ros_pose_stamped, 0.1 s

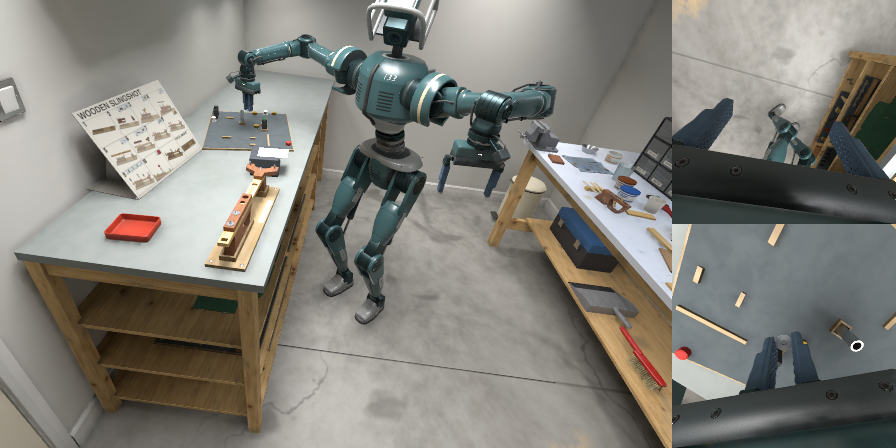R 303 -566 128, 1 0 -100, 22 -97 0, 18. L 353 535 268, -1 0 -100, 71 -71 -1, 110. Base. Camera 1158 855 690, -60 -55 -58, -73 68 10
right_pose: {position: {x: 0.3033, y: -0.5659, z: 0.1277}, orientation: {x: 0.994, y: 0.112, z: 0.007, w: 0.001}}
right_gripper: {position: 0.0175}
left_pose: {position: {x: 0.3526, y: 0.5353, z: 0.2678}, orientation: {x: -0.924, y: -0.382, z: 0.003, w: 0.004}}
left_gripper: {position: 0.1100}
base: {forward: 0.0000, left: 0.0000, turn_left: 0.000}

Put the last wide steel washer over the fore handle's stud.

right_pose: {position: {x: 0.3345, y: -0.5065, z: 0.1337}, orientation: {x: 0.994, y: 0.112, z: 0.008, w: -0.002}}
right_gripper: {position: 0.0000}
left_pose: {position: {x: 0.3526, y: 0.5353, z: 0.2677}, orientation: {x: -0.924, y: -0.382, z: 0.003, w: 0.004}}
